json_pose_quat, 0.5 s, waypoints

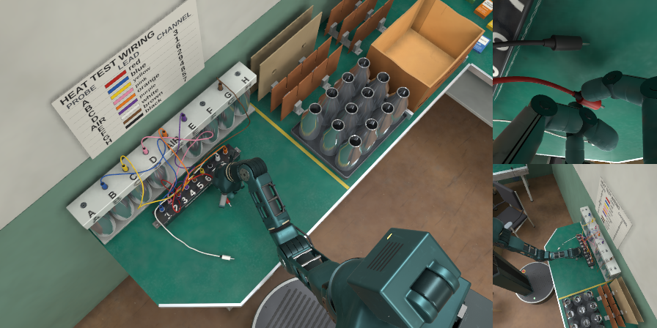R 535 -160 37, 4 26 -96, -100 9 -1, 24, tips 0 29 105, 14 8 137, -13 8 137. Base. Camera 204 224 1505, 21 -33 -92, -84 -54 1
{"arm": {"position": [0.535, -0.160, 0.037], "rotation": [0.104, -0.668, 0.732, 0.086], "gripper": 0.024, "thumb": [0.000, 0.029, 0.105], "index": [0.014, 0.008, 0.137], "middle": [-0.013, 0.008, 0.137]}, "base": [0.000, 0.000, 0.000]}

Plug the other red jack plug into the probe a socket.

{"arm": {"position": [0.421, -0.253, 0.058], "rotation": [-0.112, -0.795, 0.590, 0.088], "gripper": 0.008, "index": [0.002, 0.001, 0.127], "middle": [-0.001, 0.001, 0.127]}}
